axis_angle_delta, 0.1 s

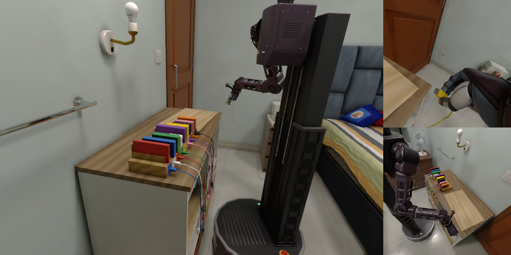R 111 -553 878, 30 -8 -95, -25 -97 0, 11, tips 12 28 104, 20 51 105, 6 52 106, -8 36 47, -18 35 43. Base. Camera 460 916 1214, -5 -94 -34, -100 4 3

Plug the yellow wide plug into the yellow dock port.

position: 0.0 -0.1 -0.1; gripper: 0.0; thumb: 0.3 2.2 -0.9; index: -0.2 -1.2 -0.4; middle: -0.1 -0.9 -0.4; ring: 0.0 0.0 0.0; little: 0.0 0.0 0.0
base: 0.1 0.5 0.2
